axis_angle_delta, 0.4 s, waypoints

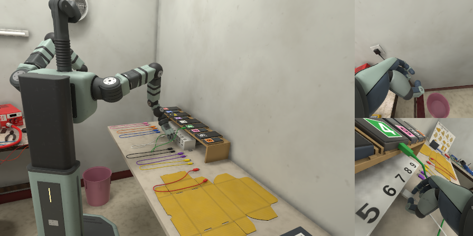R 312 -513 28, 14 -26 -96, -87 -49 1, 5, tips 13 26 91, 15 50 92, 6 37 53, -9 36 48. L 596 136 201, 41 -29 -87, -57 -82 0, 11, tips 15 -23 90, 14 -56 91, 6 -36 62, -8 -34 55. Base. Camera -1002 -581 647, 94 4 -33, 7 -99 8

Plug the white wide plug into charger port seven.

right position: 0.6 -0.9 0.0; rotation: 0.30 -0.53 -0.79 2.6; gripper: 0.0; thumb: 0.5 2.8 -2.0; index: 0.6 -2.6 -2.2; middle: 0.0 0.0 0.0; ring: 0.0 0.0 -0.1
left position: 0.0 -0.2 0.0; rotation: 0.75 0.64 -0.16 0.1; gripper: 1.1; thumb: 0.0 0.1 0.0; index: 0.0 0.1 0.0; middle: 0.0 0.0 0.0; ring: 0.0 0.0 0.0
base: 0.0 0.0 0.0
